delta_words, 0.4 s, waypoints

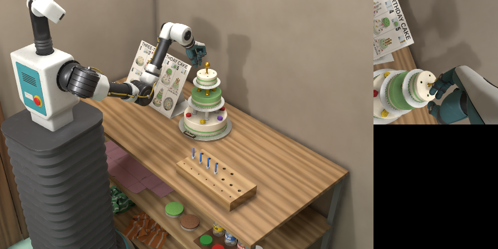R 49 1051 2014, 26 96 -9, 31 1 95, 11, tips 16 36 122, 23 62 124, 6 62 124, -10 40 65, -22 39 58. Base. Camera 1443, 0 57 82, 100 0 0

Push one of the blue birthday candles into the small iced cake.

R down 1 tipaway 0 open 11t499492502i501503501m500503501r500500502l500499500 B500500500
